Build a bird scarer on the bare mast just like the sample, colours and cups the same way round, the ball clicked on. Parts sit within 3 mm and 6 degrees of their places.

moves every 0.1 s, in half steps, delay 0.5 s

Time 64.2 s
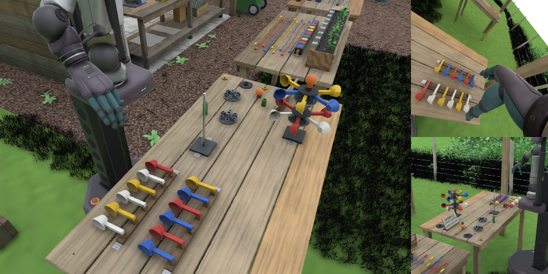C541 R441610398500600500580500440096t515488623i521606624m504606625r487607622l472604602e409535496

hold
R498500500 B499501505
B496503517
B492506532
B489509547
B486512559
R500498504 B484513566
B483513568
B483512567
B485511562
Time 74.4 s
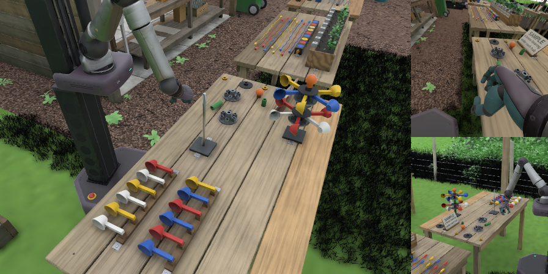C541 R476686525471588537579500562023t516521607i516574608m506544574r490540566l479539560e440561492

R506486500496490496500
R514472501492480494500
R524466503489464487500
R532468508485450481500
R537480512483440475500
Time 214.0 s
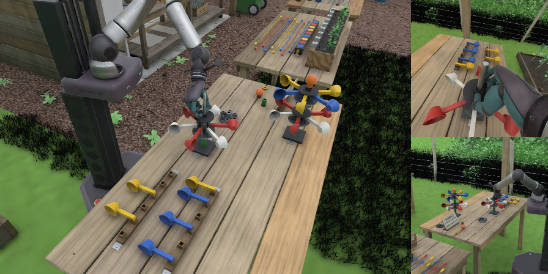C541 R505666466537588469440497420011t518528607i518563608m507545563r490542556l478542551e457574567

Rt498489500i498511499m500499505r500500503l500498504
Rt499494499i499509499m500498507r500499504l500499503
Rt500498499m500498507r500499507l501498506
Ri500501500m500500506l500500503
R492494504t500501500r500500504l500500503
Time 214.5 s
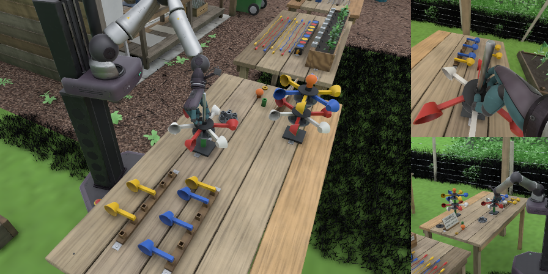C541 R505673466537588469440497420015t518525607i518566609m507545563r490542556l478542551e462580567

R481482513i500499500m500501503l500500502
R476472533500496500500r500500502
R483464555500492500500
R504468576500484500500l500500501
R533476596500474500500
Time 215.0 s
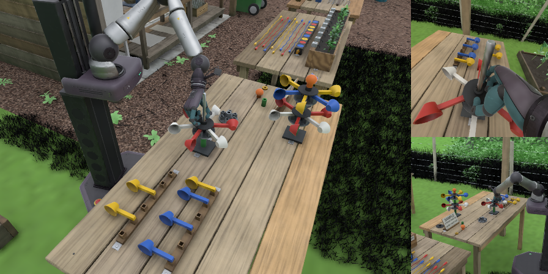C541 R505673466537588469440497420025t517519606i516575608m507543572r490540563l478540557e462580567

R563488605500466500500t500501500i500498500l501499501e448490536
R583500606500460500500t500504499i500496499m500500498r500500498l501500499
R595510601502458500500t500501500i500499500m499500500r499500500l501500500
R602516595502456500500i500501500r500500501
R604520593502454500500
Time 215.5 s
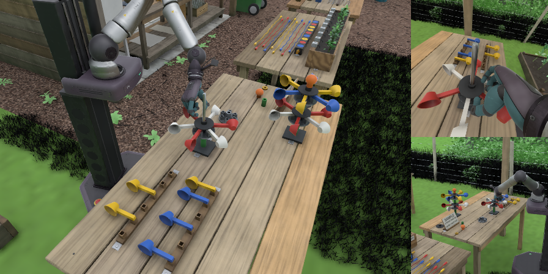C541 R502668474538588471443497418025t516519607i516574608m507544574r490541566l478540559e453576572

R606524589502452498500m500500501
R606528585502450498500
R608532583502450498500
R608536583502450500500
R608538581502450500500
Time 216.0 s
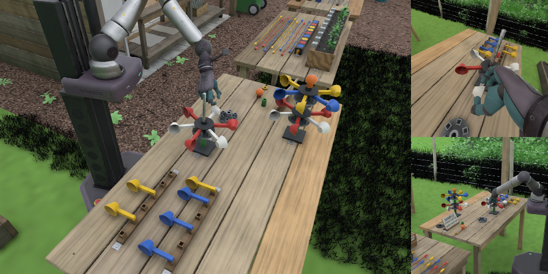C541 R522669497544588484470498405023t516521606i517573607m506544574r490540566l479539559e447576578

R608540581502450500500
R608542581502448500500
R608544581502448498500
R606548581502448498500
R602550579502450498500
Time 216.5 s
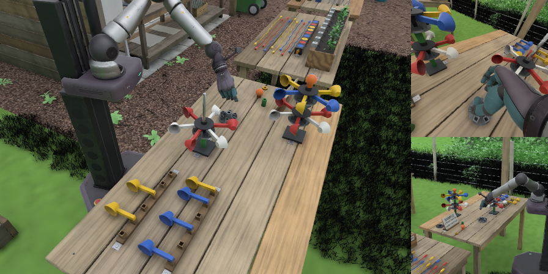C541 R544675516547588501505498400023t516520607i517573607m506544574r490540566l479539559e451580578

R596552577502452500500
R583550568500458500500
R566542553500468500500
R542532534500478500500
hold
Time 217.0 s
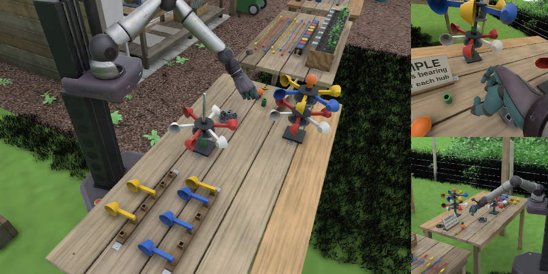C541 R567685534543588518540499408023t516520607i517573607m506544574r490540566l479539559e462587571

hold
hold
R498498500
hold
hold
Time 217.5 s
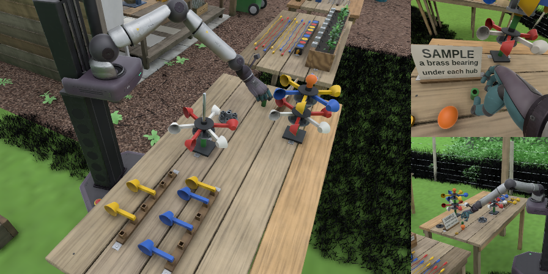C541 R582694546537589528561500421023t516520607i517573607m506544574r490540566l479539559e473596562

hold
R500508500502500498500
R500518500502502498500
R502530502
R504534502t501506500i501494500
R502530502t501512500i501488500
R502522502i501488501
R500512500t500508500i500495500
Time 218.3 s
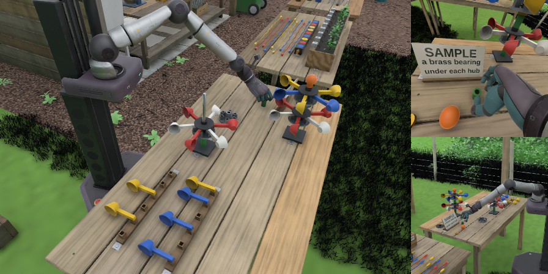C541 R582695547537588529562500422023t516520607i517573607m506544574r490540566l479539559e474597561

Rt500498500i500500499
Rt500495498i501497497m500500499r500500499
Rt500498498i501494497m500500497r500500497l500500497
Rt500503498i501493498
R496494498i501494499m500500497r500500497
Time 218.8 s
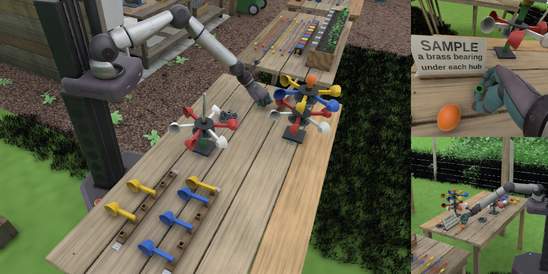C541 R583701547537588529562500421010t517529607i518564608m506543574r490540566l479539559e475603562

R496480498t500502500i500497500m500500497r500500497l501500498
R494462496t500500499m500500497l501501498
R487432483500502500500m500500497r500500497l500500498
R476410467500506500500t500502499i501494498m500500497l500500498
R461396446500508500500t500503499i501495498r499501498l500501498
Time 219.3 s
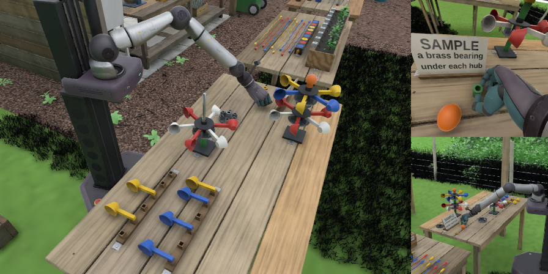C541 R583702548537588529562500421010t517527606i518561606m506543572r490540564l479540557e475604562

R449392431500510500500
R440394419500510500500m500501499
R434396415500510500500
R430400411500510500500
R426404410500508500500t499503498i501494497r500501499
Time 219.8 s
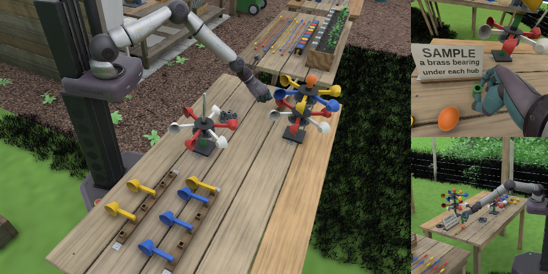C541 R582693545538588529561500420010t518528606i518561608m506543567r491540560l479540554e473596562

R422408408500508500500t499502498m500500499
R420412408500508500500e439408441
R418414408500508500500e435414439
R414418408500508502500t499504498i501493497r500501499l500500499
R412422408500508502500t499502498i501494497
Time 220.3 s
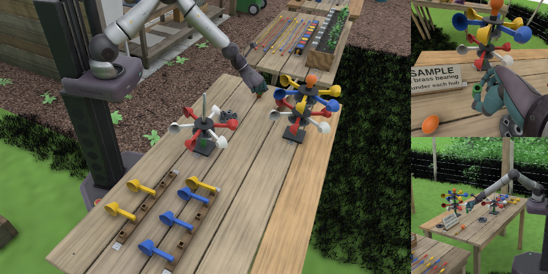C541 R570672530540588526555500416009t518528607i518561608m506544565r490541559l479541553e464574556

R408426405500508500500
R406430405500508500500l500500501
R402434405
R400440405502506500500
R398444407500506500500
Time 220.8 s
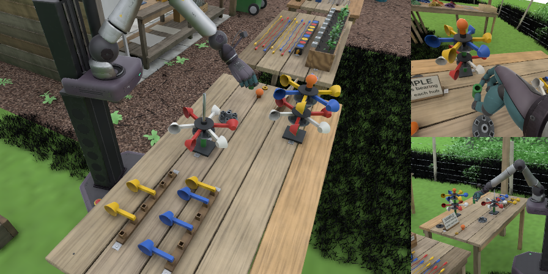C541 R556656513542588524550500414009t518528607i518561608m506544565r490542558l479541553e451555545

R394450407500508500500
R392456407
R392466409500506502500
R396474415500506502500
R411488432500506500500
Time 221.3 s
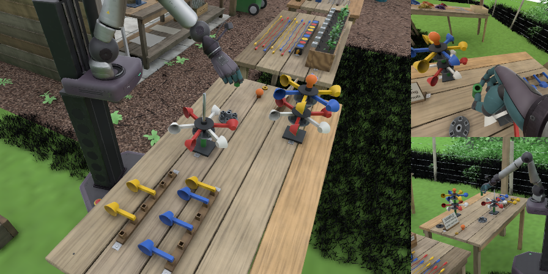C541 R535640492543588522546500411010t518528607i518561608m506544565r490543557l478541553e434542532

R432498449
R459502470
R479502485500502500500
R492500494
hold
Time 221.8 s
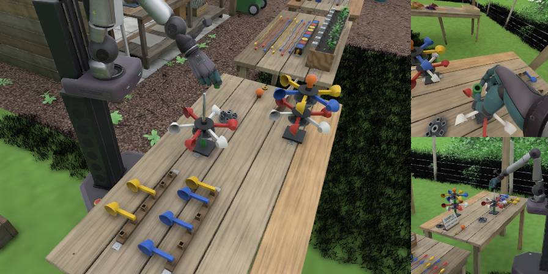C541 R514631473543588520541500409010t518528607i518561608m506544565r490543557l478541553e415536521

hold
hold
hold
R498500500
hold
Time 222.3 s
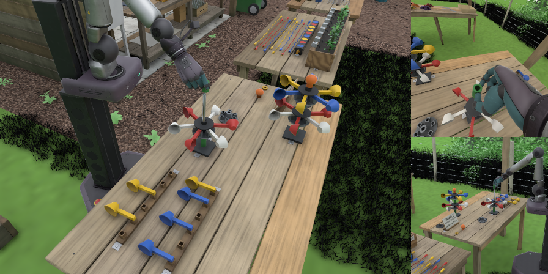C541 R505631466544588519540500408010t518528607i518561608m506544565r490543557l478541553e409535518

hold
R496502500
R494504500498500498500
R494504500496500498500
R492504500496500496500
R494508498
R496514498498500498500
R498526498
R498536498
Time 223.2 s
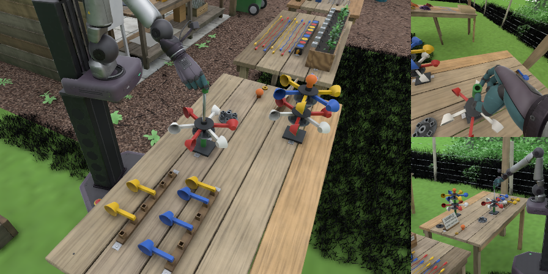C541 R505632466544588518539499408010t518528607i518561608m506544565r490543557l478541553e409535518

R498556500
R498574500
R498588502t499502499i501494497m500500501
R500596502t500503499i502493496m501500500l501500499
R500596502t500503499i502492496m500500499r500500499
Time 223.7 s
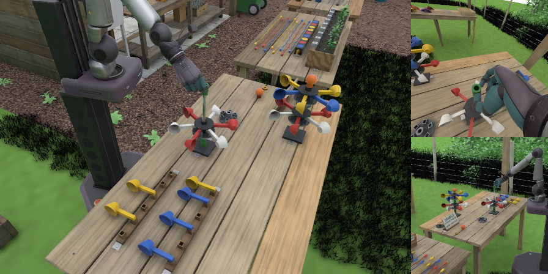C541 R504635466545587517539497408009t517528607i518561608m506544565r490543557l478541553e411535519

R500592502t501504498i502491495e603536489
R500576502t500504498i501490495m500501498l500501499
R500556502i501492496m500501499
R500534502t500501499i501497499m500500501l500500501
R500520502t500499500i501501500m500499501l500499501
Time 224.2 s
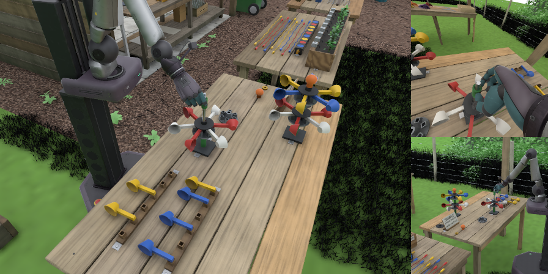C541 R504651465545588517539497408009t516529607i518561608m507544565r490543557l478541552e424538516

Rt500496500i500503500
Rt500494502i500505500
Rt499491500i498513499m500499505r500500503l500500502
Rt500494499i499510499m500499507r500499504l501498503
Ri498506499m500499507l501498505
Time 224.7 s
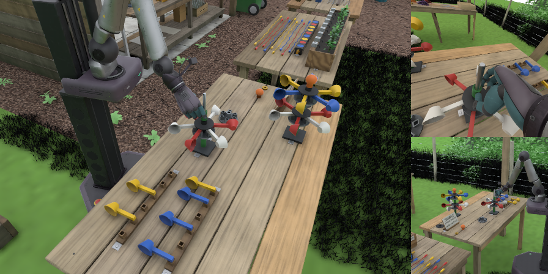C541 R504664465545588517539497408009t516530607i518562608m506545564r490543557l478542552e440544514

Rm500500505r500497504l501499504
R490492496i500499500r500498504l500500503
R476482491m500501502
R460472494r500500502l500500502
R450466506500496500500r500500502
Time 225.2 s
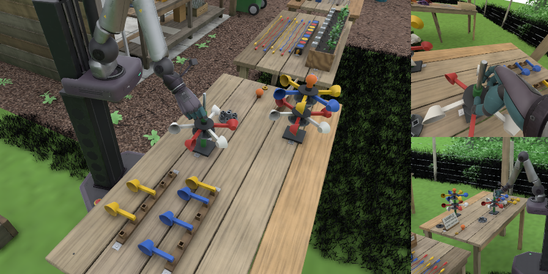C541 R504665466545588517539497408023t516520607i517574608m506543570r490542560l478540554e442544514

R449472530500492500500
R455482560500488500500
R474496591500484500500t500496500i499504500
R497508614500478500500
R520518627502474502500
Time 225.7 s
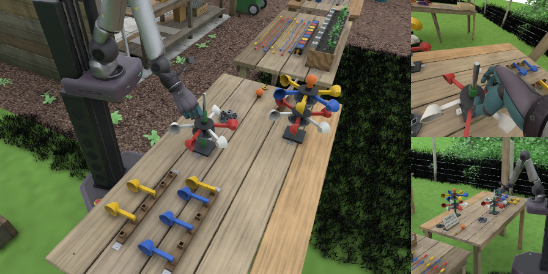C541 R501662465545588517539497408023t516520606i517573607m506544574r490540564l478539559e438543514

R540524630502472502500
R556526627502472502500
R568526623502472500500e550522548
R576526620502472500500
R583526614500472500500
